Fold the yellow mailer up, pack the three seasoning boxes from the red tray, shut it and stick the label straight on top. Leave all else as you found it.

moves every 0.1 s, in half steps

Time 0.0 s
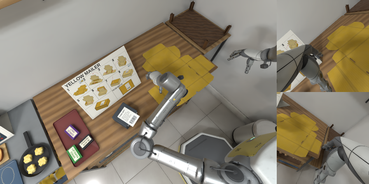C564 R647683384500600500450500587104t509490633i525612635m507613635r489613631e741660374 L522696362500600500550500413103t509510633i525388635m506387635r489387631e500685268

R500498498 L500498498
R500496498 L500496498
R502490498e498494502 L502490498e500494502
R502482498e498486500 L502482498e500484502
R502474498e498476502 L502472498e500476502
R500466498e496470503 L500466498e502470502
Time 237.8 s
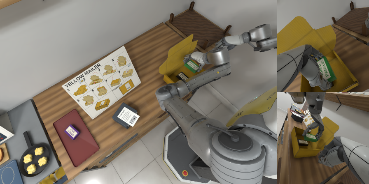C564 R626689414469595504405469510000t518547634i525559636m507555635r488555631e730601380 L585696395500600500562500421085t510499634i526396637m507399636r489399632e532658321

Lt492481500
Lt492481499
Lt492480499
Lt492480499
Lt492480500i499501500
Lt492481500m500511500
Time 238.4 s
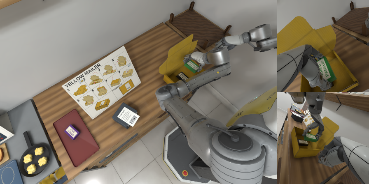C564 R626689414469595504405469510000t518547634i525559636m507555635r488555631e730601380 L585696395500600500562500421085t510499634i525396637m507399636r489399632e532658321

Lt492480500
Lt492480500m500510500
Lt492479500r500505501
Lt492479500
Lt492479499
Lt492479499r501504500
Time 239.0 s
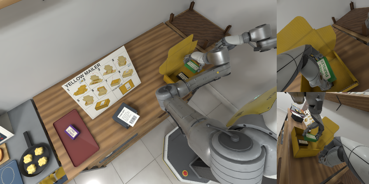C564 R626689414469595504405469510000t518547634i525559636m507555635r488555631e730601380 L585696395500600500562500421085t510500634i525397637m507399636r489399632e532658321

Lt492480499
Lt492480500
Lt492480500
Lt492480500
Lt492479500
Lt492479500
Lt492479500r500505500
Lt492479499
Lt492479499
Lt492479499
Lt492479500
Lt492479500
Lt492479500
Lt492479500
Lt492479499
Lt492479499
Lt492479499
Lt492479500
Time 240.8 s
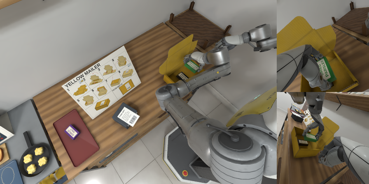C564 R626689414469595504405469510000t518547634i525559636m507555635r488555631e730601380 L585696395500600500562500421085t510499634i525397637m507399636r490399632e532658321

Lt492479500
Lt492479500
Lt492479500
Lt492479500
Lt492479499
Lt492479499
Lt492479499
Lt492479500
Lt492479500
Lt491479500
L501520504t491479500e495488509
L504552513t491479499m501510499e490470524
L502574514t491479499e494472523
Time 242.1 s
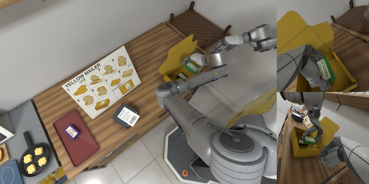C564 R626689414470595504405469510000t518547634i525559636m507555635r488555631e730601380 L586701397500600500561500421085t510500634i525397637m507399636r490399632e531655323

L501576508t491479499e497478517
L500568500t491479500r499505501e498482514
L499556496t491479500e500484514
L497542496t491479500e503490508
L499530496t493480500r500504500e509500503
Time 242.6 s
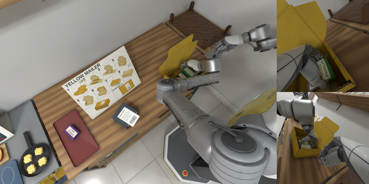C564 R626689414470595504405469510000t518547634i525559636m507555635r488555631e730601380 L586719398500600500562500421085t510500634i525397638m507400636r489399632e531651326

L499518496t496491500m500504500r500502500e506504499
L500508498t500501500m500500501r500499500
Lm500499500
Lr500499500
Lt500499500m500499499r500499500
Lt500500501m500498500r500498500
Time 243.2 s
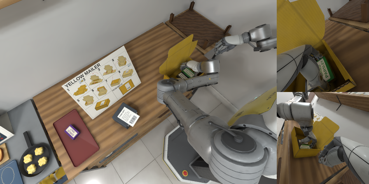C564 R626689414469595504405469510000t518547634i525559636m507555635r488555631e730601380 L586720398500600500562500421089t510503633i524397638m507398636r489398632e531652326

Lt500502500i501500500m500496500r500496500
Lm500497500r500497500
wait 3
Li500498499
hold
L499498496
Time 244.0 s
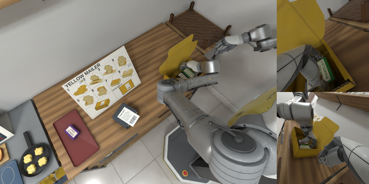C564 R626689414469595504405469510000t518547634i525559636m507555635r488555631e730601380 L586720398500600500562500421092t509506633i525399638m507395636r489395632e531652326

L497498496t500498500i500497499
L497498496t500498501i500496499
hold
Li500495499
Lt500498500
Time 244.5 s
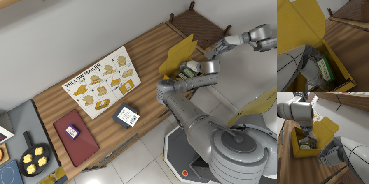C564 R626689414469595504405469510000t518547634i525559636m507555635r488555631e730601380 L586720398500600500562500421093t510505634i525396637m507395636r489395632e531652326

Lt500498500i500498499
L499488496t500499500i500501500
L499454496t500501500i500502500
L499420496t500503500i500498500m500498500r500497500e480470516
L496400489t499503500i500495499m500497500e472462517
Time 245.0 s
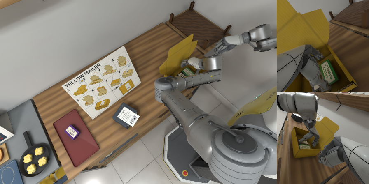C564 R626689414469595504405469510000t518547634i525559636m507555635r488555631e730601380 L585709397500600500562500421095t509506634i525394637m507394636r489393632e528649327

L488402478i500494499r500497499e467466510
L476426468i500496499m499498500e461478499
L462454458
L446472446r500499500
L432480435i500501500e428498458
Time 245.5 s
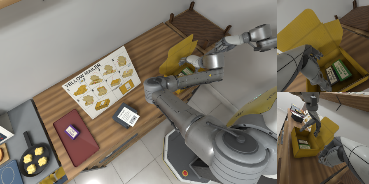C564 R626689414469595504405469510000t518547634i525559636m507555635r488555631e730601380 L576695388500600501561500421100t509507634i525389635m506391636r489391631e516644324

L420484426e418494447
L415486421e414492438
L414490421e415492431
L412492422e418488425
L412494422e419482418
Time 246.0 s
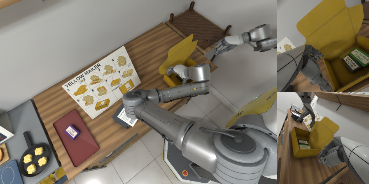C564 R626689414469595504405469510000t518547634i525559636m507555635r488555631e730601380 L554692368500600501561500421099t509507634i525391636m506391636r489390631e494643307

L412494424e422478412
L410496424e427474407
L410496426t500503499i500497499m500497499r500497500e433468402
L411498428498496500500m500496499r500496500e440466401
L411498430e446462396
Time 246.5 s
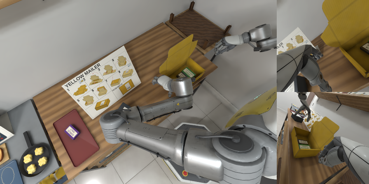C564 R626689414469595504405469510000t518547634i525559636m507555635r488555631e730601380 L530691350500600500563500422103t509509633i525388635m506388635r489387631e475635282

L409498430500494500500i500499500m500499500e451454393
L409498432500494500500t500501500e459448391
L407498433500494500500e467442390
L407498433500496500500
L408498435500494500500
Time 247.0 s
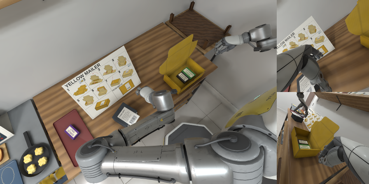C564 R626689414469595504405469510000t518547634i525559636m507555635r488555631e730601380 L509691335500600500565500424103t509511633i525388635m506388635r489386631e464622253

L406498435500494500500
L406498437500494500500e498430405
L406498437500494500500e503426412
L406500437500494500500e508428417
L406500437500494502500e513436425
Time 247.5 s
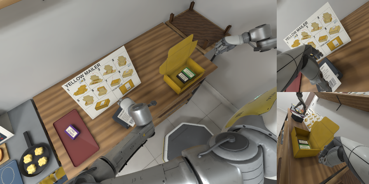C564 R626689414469595504405469510000t518547634i525559636m507555635r488555631e730601380 L484691319500600500569500428103t509510633i525388635m506388635r489386631e464604228

L404500437500492502500e517442434
L402500438500492500500e517444444
L400500440500492500500
L403500442500492500500
L401500444500492500500
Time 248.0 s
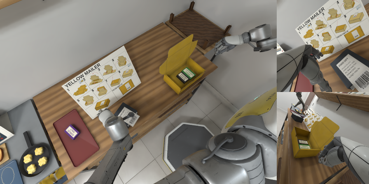C564 R626689414470595504405469510000t518547634i525559636m507555635r488555631e730601380 L456691302501600499574499433103t509510633i525388635m506388635r489386631e469590214

L402500448502492502500
L402502452502492502500
L403502454500492500500
L404502460500494500500
L403500468500494502500
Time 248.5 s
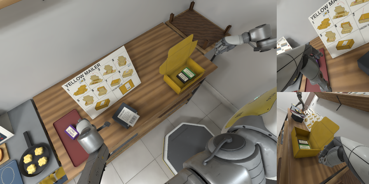C564 R626689414470595504405469510000t518547634i525559636m507555635r488555631e730601380 L429692291501600500578499438103t509510633i525388635m506388635r489386631e471586210

L399502479e489506520
L395504490e482514536
L392504500
L390506509
L389506517
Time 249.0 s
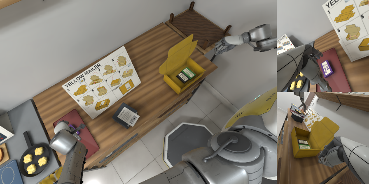C564 R626689414470595504405469510000t518547634i525559636m507555635r488555631e730601380 L401694290501600500579499438103t509510633i525388635m506388635r489386631e467589219

L402504521
L442498514
L481496505
hold
hold
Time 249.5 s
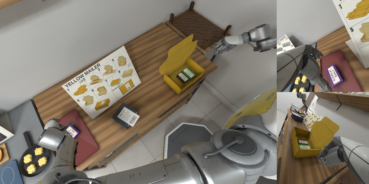C564 R626689414470595504405469510000t518547634i525559636m507555635r488555631e730601380 L390694292500600500579500439103t509510633i525388635m506388635r489386631e463591231

hold
hold
L502500502
L504500501
hold
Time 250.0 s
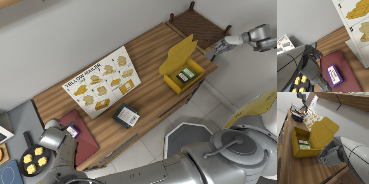C564 R626689414470595504405469510000t518547634i525559636m507555635r488555631e730601380 L390695293500600500579500439103t509510633i525388635m506388635r489386631e463591231

hold
hold
hold
hold
L502498500
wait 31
L496542501
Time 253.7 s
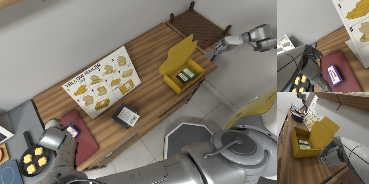C564 R626689414470595504405469510000t518547634i525559636m507555635r488555631e730601380 L390695293500600500579500439103t509510633i525388635m506388635r489386631e463591230

L492586503
L494604501500498500500
L496592499
L502576498
L504558497
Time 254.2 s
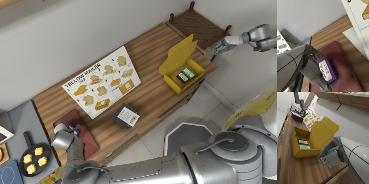C564 R626689414470595504405469510000t518547634i525559636m507555635r488555631e730601380 L389719293501600500579500439103t509510633i525388635m506388635r489386631e463612236

L504532497
hold
hold
L502498500t500498501i500502501m500502501r500502500
Lt501494501i500505501m500506501r500505500
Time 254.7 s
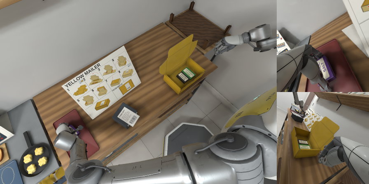C564 R626689414470595504405469510000t518547634i525559636m507555635r488555631e730601380 L389722293500600500580500439103t509510633i525388635m506388635r489387631e464617237

Lt501495501i500504500m500505500
Li500501499r500505500
Lt500502500i500494498m500504500r500505500
Lt499504499i500493498m500505500r500505500
Lm500505500r500505500
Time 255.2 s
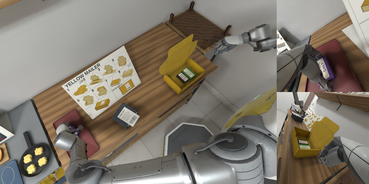C564 R626689414470595504405469510000t518547634i525559636m507555635r488555631e730601380 L389722293500600500579500439098t509508634i525392636m506397635r489396631e464617237

Lm500505500r500505500
Lt500501500m500505500r500505500
Lm500505500r500505500
Lm500505500r500505500
Lm500505500r500505500
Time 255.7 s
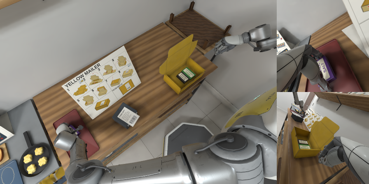C564 R626689414470595504405469510000t518547634i525559636m507555635r488555631e730601380 L389722293500600500579500439097t509510633i525390636m506403635r489404631e464617237

Lm500505500r500505500
Lm500505500r500505500
Lm500505500r500505500
Lm500505500r499500500
Lm500505500
Lt500493502i501500500m500501500r500494500
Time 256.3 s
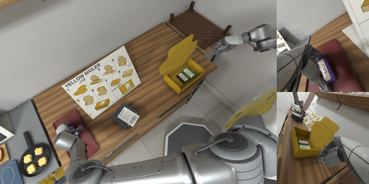C564 R626689414470595504405469510000t518547634i525559636m507555635r488555631e730601380 L389722293500600500579500439095t509511633i525390636m506409636r488408631e464617237

Lt500484503i500505501m500503499
Lt500476504i499509502m500505499
Lt500477503i499508502m500508499r500502500
Lt499482502m500513498
Lt498483502
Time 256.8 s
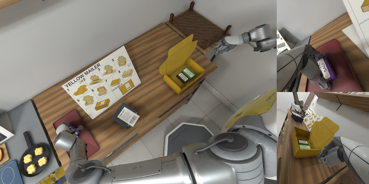C564 R626689414470595504405469510000t518547634i525559636m507555635r488555631e730601380 L389721293500600500580500439084t510502635i524399638m506405635r489404631e464617237

Lt498483502i500503500m500514498r500501500
Lt498483502r500500499
Lt498483502i500502500r500500499
Lt497483502r500501500
Lt497484501i501500500r500500501
L502498498t497484501
Lt496484501r500501500
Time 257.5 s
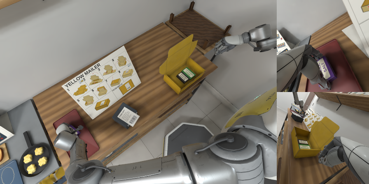C564 R626689414470595504405469510000t518547634i525559636m507555635r488555631e730601380 L389721293500600500579500439082t510501635i525401638m506405636r489404631e464617237

Lt496485501r500502500
Lt496485502m500515498
Lt496485502r500501500
Lt496483501i500501501r500503500
Lt496483501i499502501r500502500
Lt495483501
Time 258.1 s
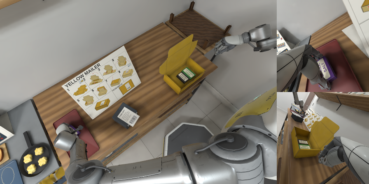C564 R626689414470595504405469510000t518547634i525559636m507555635r488555631e730601380 L389721293500600500579500439083t510502635i525400638m506405636r489405631e464617237

Lt495484501
Lt495484501
Lt494484501i500504500
Lt494484501r500501500
Lt494483501i500503500
L504486499t494482501i500501500m500512498
L506446501t494482501m500511498r500499500
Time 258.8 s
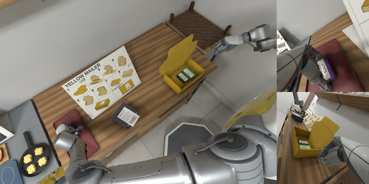C564 R626689414470595504405469510000t518547634i525559636m507555635r488555631e730601380 L389721293500600500579500439083t510504634i525401638m506407636r489406631e464616236

L512412500t494482501
L534410488t494482501
L559428478500502498500t493482501r500501500
L582444468t493482501e520438426
L597454463t493482501e525446423
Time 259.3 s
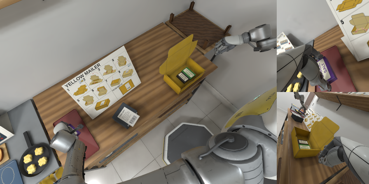C564 R626689414470595504405469510000t518547634i525559636m507555635r488555631e730601380 L399702290499600500579500439083t510504634i525401638m506407636r489405631e466598221

L608462465500502498500t493482501e530450426
L609468473500504498500t493482501r500499500e528456440
L602476493502504498500t493482501e522466460
L597482512502504498500t492482501e513476480
L594486529500506498500t492482501r500501500
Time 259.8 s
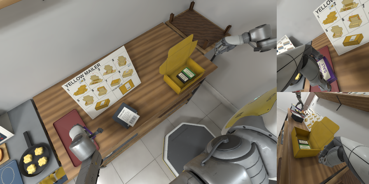C564 R626689414470595504405469510000t518547634i525559636m507555635r488555631e730601380 L425694286499600500578501437083t510504634i525401638m506407636r489405631e472588207

L596488540500506498500t492482501
L600488548500506498500t492482501
L602488552502506498500t492482501r500499500
L601490556502506498500t492482501
L601494558500506498500t491482501
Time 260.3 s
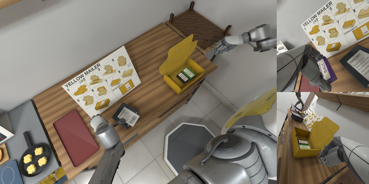C564 R626689414470595504405469510000t518547634i525559636m507555635r488555631e730601380 L451692298499600500575501433083t510504634i525401638m506407636r489405631e471590208

L600494560500506498500t491482501r500501500e480540536
L598496560500506498500t491482501i501501500e479546546
L596496563500506500500t491482501e480558550
L598498560500506500500t491482501r500499500e482566560
L598498560500506500500t491482501i500501500
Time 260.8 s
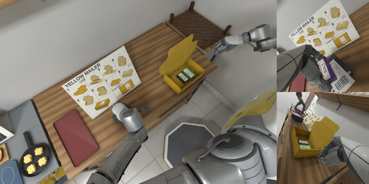C564 R626689414470595504405469510000t518547634i525559636m507555635r488555631e730601380 L474691313500600500572500430083t510504634i526401638m506407636r489406631e467604220

L596498561500506500500t491482501
L594500561500506500500t490482501r500501500
L594500561500506498500t490482501e497572592
L596500561500508498500t490482501e503568601
L594500563500508500500t490482501r500499500e510568606
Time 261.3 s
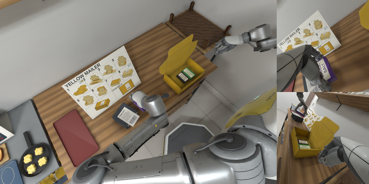C564 R626689414470595504405469510000t518547634i525559636m507555635r488555631e730601380 L501691330500600500567500426083t510504634i526401638m506407636r489406631e465623242

L594502563500506500500t490482501e519568610
L592500563500506500500t490482501e527562613
L592500563500506500500t490482501r500501500e533556612
L592502563500506500500t490482501e541552611
L590502566500506500500t490482501e549546609
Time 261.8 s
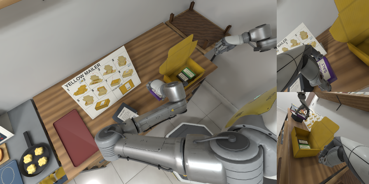C564 R626689414470595504405469510000t518547634i525559636m507555635r488555631e730601380 L523692346500600500564500423083t510504634i526401638m506407636r489405631e473639270

L588502566t490482501r500499500e553538607
L587502568t490482501e560534603
L587504568502502500500t490482501m500511499e566530598
L585506569t490482501r500501500e570524591
L585508569t490482501e574518587
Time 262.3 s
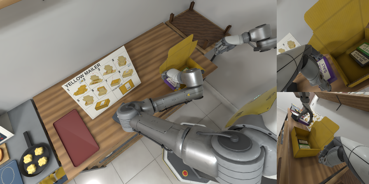C564 R626689414470595504405469510000t518547634i525559636m507555635r488555631e730601380 L549694366499600500561500421083t510504634i526401638m507407636r489405631e490648297

L583508571t490482501e579514582
L574506562t490482501r500499500e570510567
L543502535t490482501e541504538
L512498508502500498500t490482501m500511498
Lt490482501r500501500
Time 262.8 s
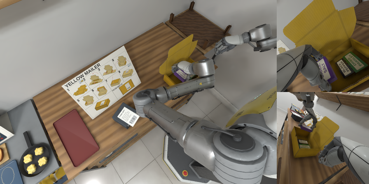C564 R626689414469595504405469510000t518547634i525559636m507555635r488555631e730601380 L564695379500600499561500421083t510504634i526401638m507407636r489405631e504650311

Lt490482501
Lt490482501
Lt490482501r500499500
Lt490482501
Lt490482501
